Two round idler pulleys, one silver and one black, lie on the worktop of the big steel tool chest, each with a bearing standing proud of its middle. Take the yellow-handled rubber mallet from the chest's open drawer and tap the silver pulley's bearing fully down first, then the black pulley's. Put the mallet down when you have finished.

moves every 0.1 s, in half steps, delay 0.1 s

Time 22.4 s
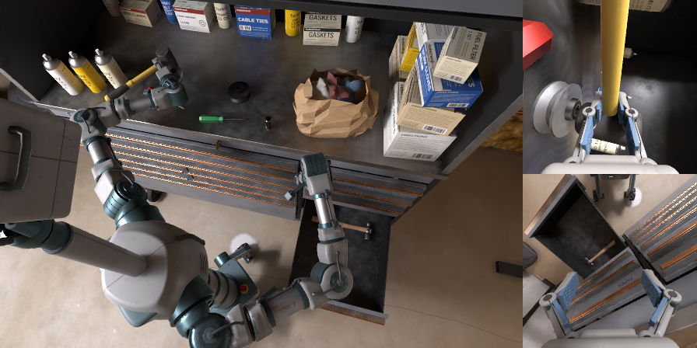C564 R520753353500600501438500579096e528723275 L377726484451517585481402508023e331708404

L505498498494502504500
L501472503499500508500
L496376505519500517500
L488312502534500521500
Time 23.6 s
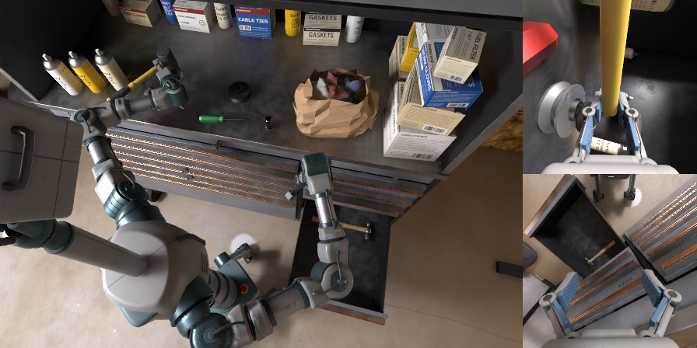C564 R520754354500600500438500579096e527723276 L377710486450506587490400501022e331707404

L498480490503498499500
L509680484468500478500
L509666489472500484500
L502534494491498496500
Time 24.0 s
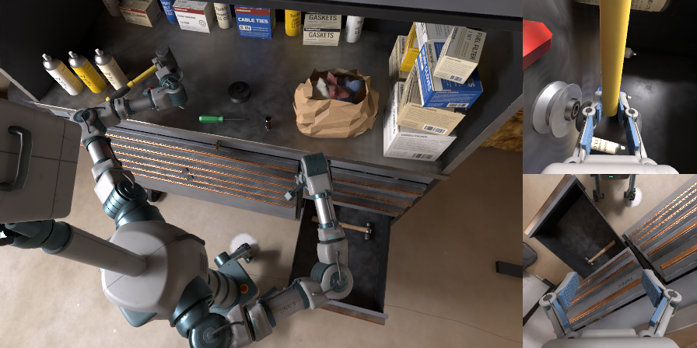C564 R520753353500600501438500579096e528723275 L377726484450516585482402507023e331708404

L508498497492502503500
L504472502499502508500
L496378505519502517500
L489314500534500521500
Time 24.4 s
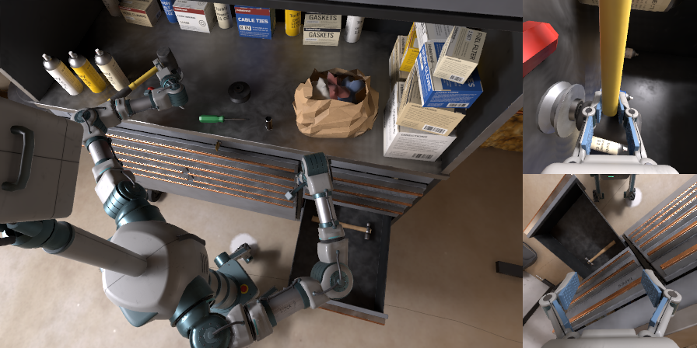C564 R520754354500600500438500579096e527723276 L378716486451510586488401505022e331707404

L496480489503500499500
L509680484468500478500
L509664489472500484500
L502532496491498496500
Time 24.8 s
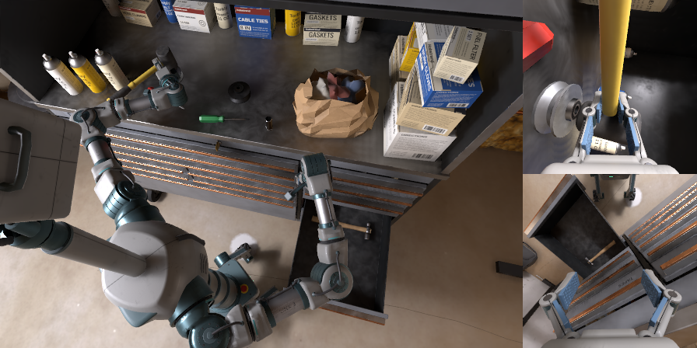C564 R520753353500600501438500579096e528723275 L377726484451516585481402507023e331708404

L507500499492502503500
L504472502501502509500
L497378503521502518500
L489314500534500521500
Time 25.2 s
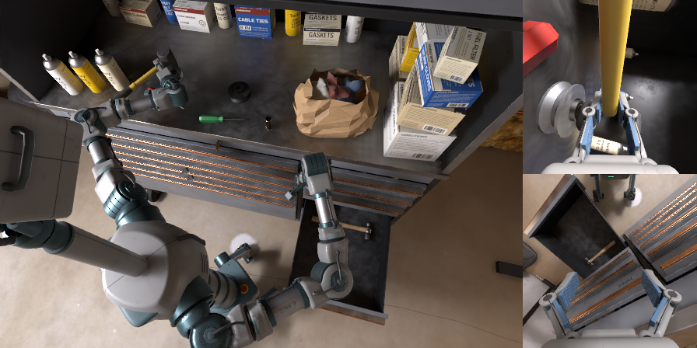C564 R520754354500600500438500579096e527723276 L378716486451509587489401504022e331707404

L496478489503500499500
L509680484466500477500
L509662489472500484500
L502530496493498497500
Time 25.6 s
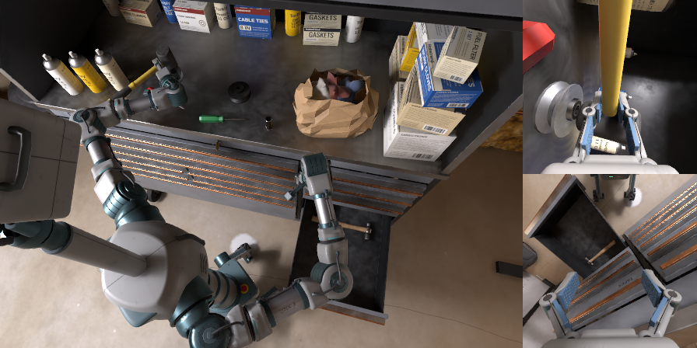C564 R520753353500600501438500579096e528723275 L377726484451516586481402508023e331707404

L505500498
L504478502496502505500
L502406501504502506500
L498338495510500507500
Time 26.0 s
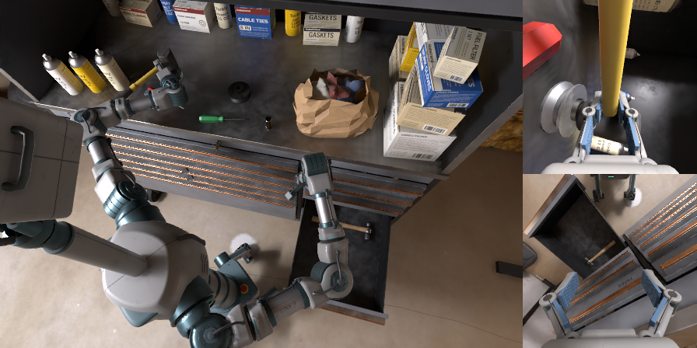C564 R520754354500600500438500579096e527723276 L378714486451515586485401509022e331707404

L497372488
hold
L501488494
hold
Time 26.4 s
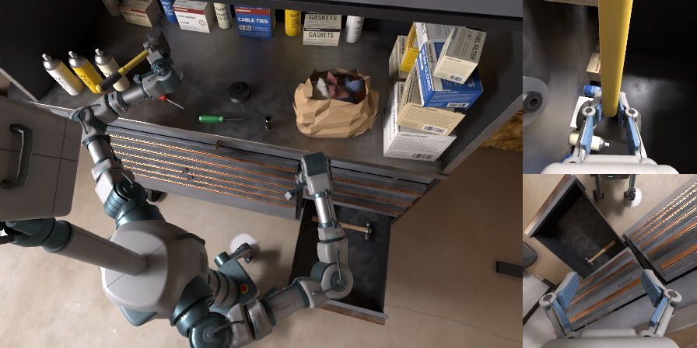C564 R520753353500600501438500579096e528723275 L378703484451513586486401507022e332707404

L497490497504500502500
L489468495520500509500
L485472494529500513500
L498604488498500495500
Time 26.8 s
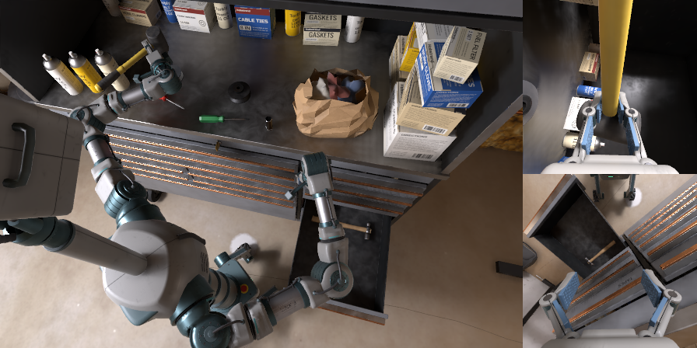C564 R520753353500600501438500579096e528723275 L376702485450500587490401494022e330704403

L513730484463500475500
L512670488
L502526494494500498500
L507500499491504505500
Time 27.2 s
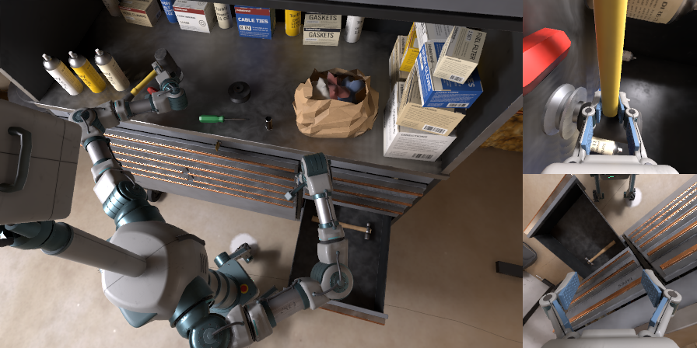C564 R520753352500600501438500579096e527723276 L377726482451515586479402505023e331707404

L502474505498502510500
L494380508517500516500
L485312504533500520500
L496478489501500498500
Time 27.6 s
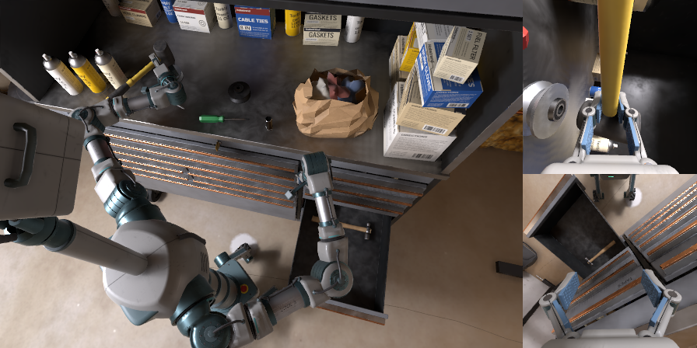C564 R520754354500600500438500579096e527723276 L376707485450502587490401497022e330704403

L513678480466500479500
L515664485
L504528495496500498500
L506502501492504503500
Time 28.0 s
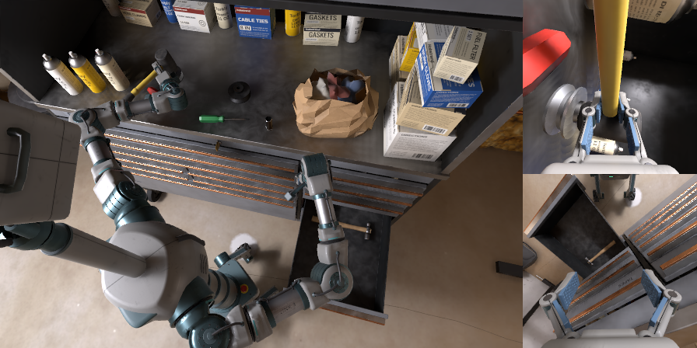C564 R520753352500600501438500579096e528723275 L377726482451515586480402506023e331707404

L502476505499502508500
L494380508517500516500
L485314504531500520500
L496482489501500498500
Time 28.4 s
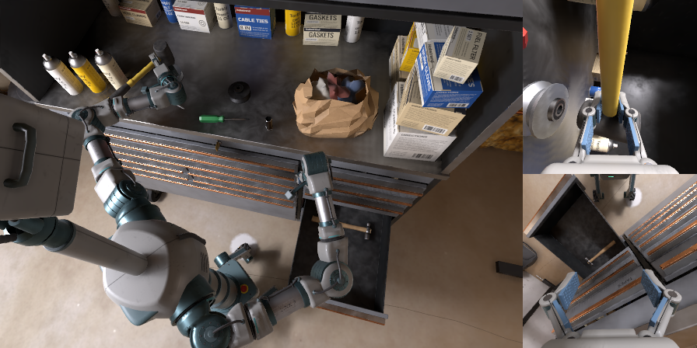C564 R520754354500600500438500579096e527723276 L376706485450502587490401497022e330704403

L513682480466500477500
L513664484
L504530495496500498500
L506502501495502507500
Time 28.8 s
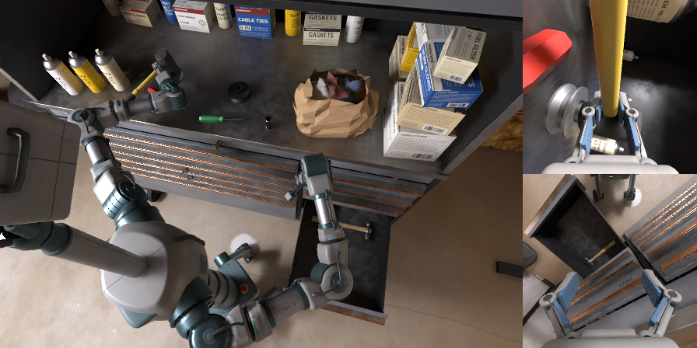C564 R520753352500600501438500579096e528723275 L377726482451514586481402505023e331707404

L502476505499500508500
L492380508517500516500
L485316504529500519500
L496480489499500497500
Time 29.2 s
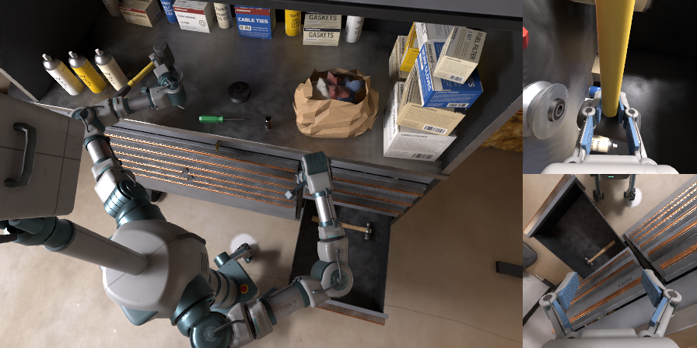C564 R520753354500600500438500579096e527723276 L376707485450502587490401496022e330704403

L513680480466500479500
L514660487
L504532495494500498500
L506504501496502505500
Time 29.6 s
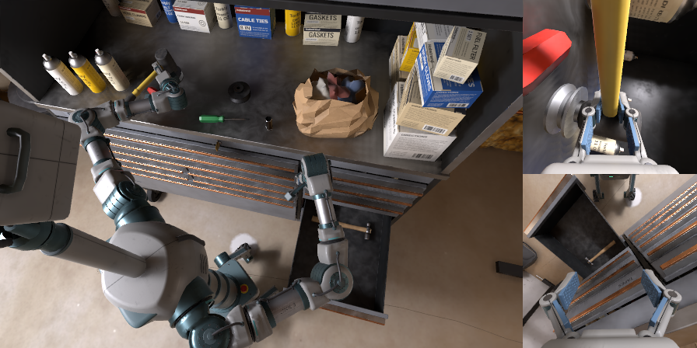C564 R520753352500600501438500579096e528723275 L377726482451515586481402506023e331707404

L502476505501502509500
L494382508517502516500
L485316504529500519500
L496482489499500497500
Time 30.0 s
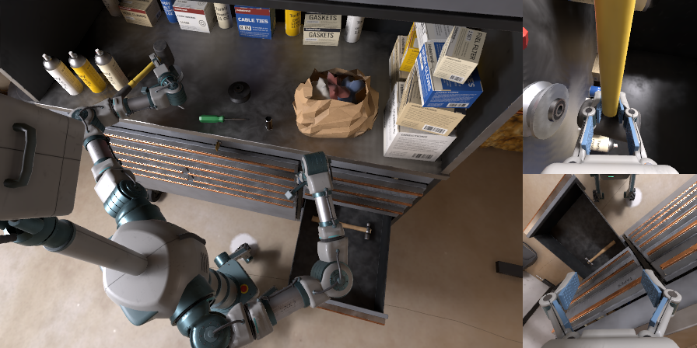C564 R520753354500600500438500579096e527723276 L376707485450502587490401497022e330704403

L513680480466500477500
L513662484
L504532495496498498500
L506502501495502507500
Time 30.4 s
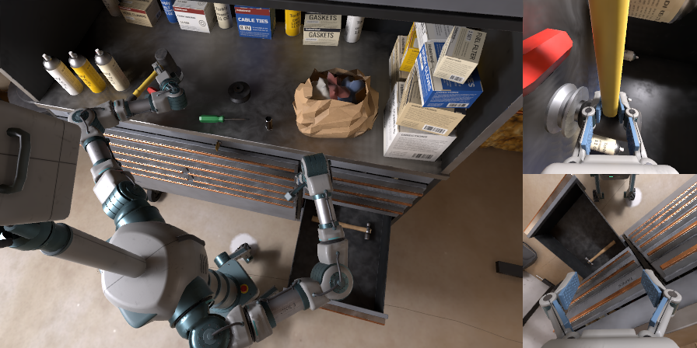C564 R520753352500600501438500579096e528723275 L377727482451515586480402506023e331707404

L503480503497502507500
L502410501500502504500
L500342496505500504500
L496372489
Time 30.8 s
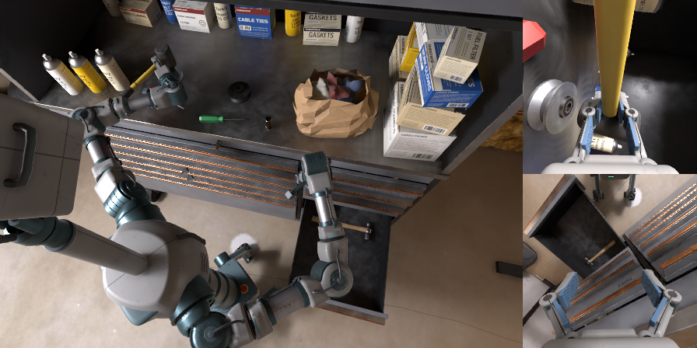C564 R520753354500600500438500579096e527723276 L378711484451514586484402507022e331705404

L497446488
hold
hold
L493480501512516503500e473458477
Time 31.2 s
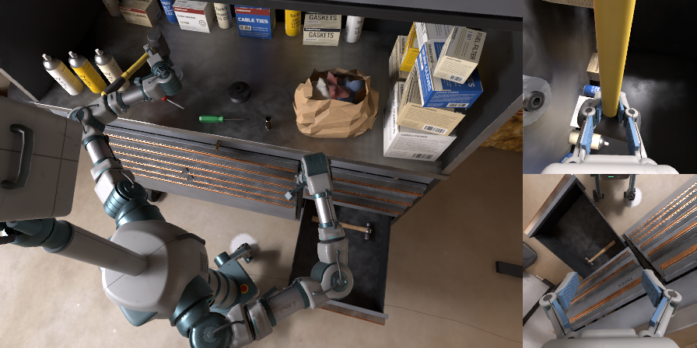C564 R521753353500600501438500579096e528723275 L378704483451513586484401506022e331705404

L484464506523534508500
L477458503527540509500
L481484498517538507500
L499620493482524497500
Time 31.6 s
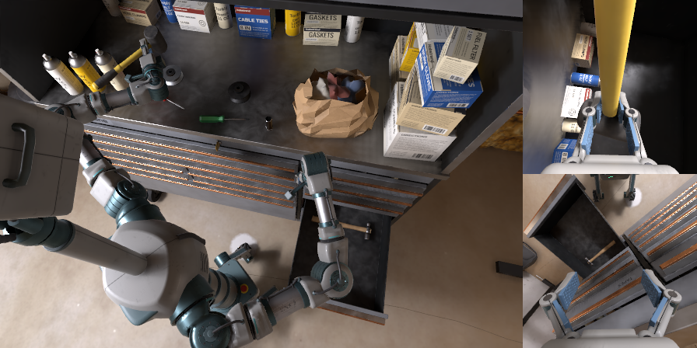C564 R520753353501600501438500579096e528723275 L374700485475496597489401493022e320685391

L514738488451508488500
L514676488465500491500
L502532496494498499500
L507502494498502506500
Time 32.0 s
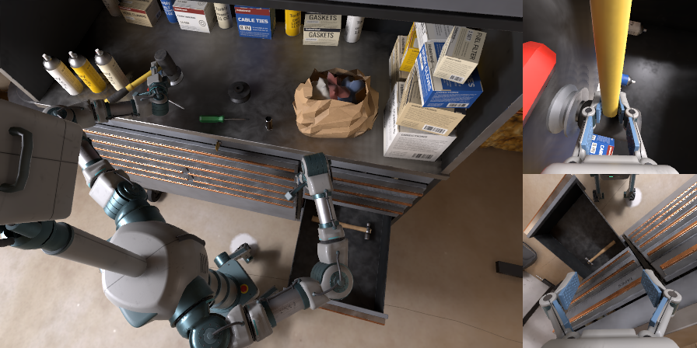C564 R520753353500600501438500579096e527723276 L375727483478513597483402509023e322690394

L502474501501502507500
L495380507522502509500
L489314506535500509500
L496478489501500498500
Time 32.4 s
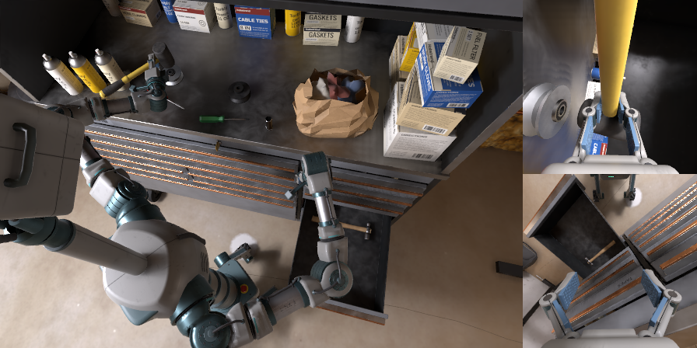C564 R520753354500600500438500579096e527723276 L375707486478500598489401498022e320685391

L509680478461500490500
L513662486
L505532498496500500500
L506504501498502504500
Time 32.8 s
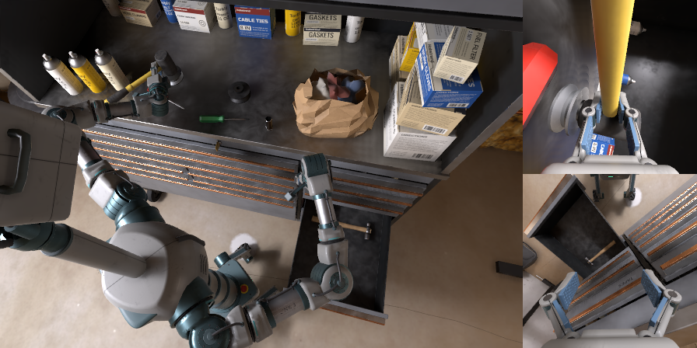C564 R520753352500600501438500579096e528723276 L375727483478513597484402510023e322690394

L503476503502502505500
L494382508520500509500
L488314508535500509500
L498478490501500498500
